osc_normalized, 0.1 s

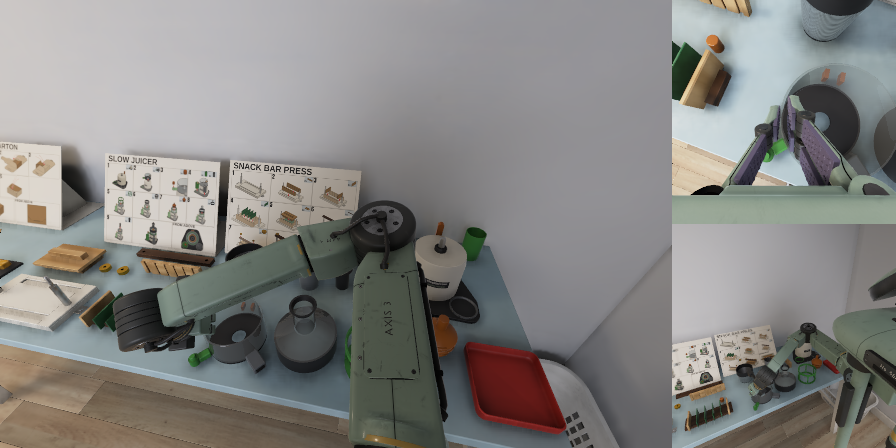R 443 470 62, 45 32 -83, 58 -81 0, 9. Base. Camera 235 39 605, 73 36 -58, 45 -90 0

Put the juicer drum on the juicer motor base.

[0.000, 0.000, 0.081, 0.004, 0.003, -0.002, 1.00, 0.000, 0.000, 0.000]
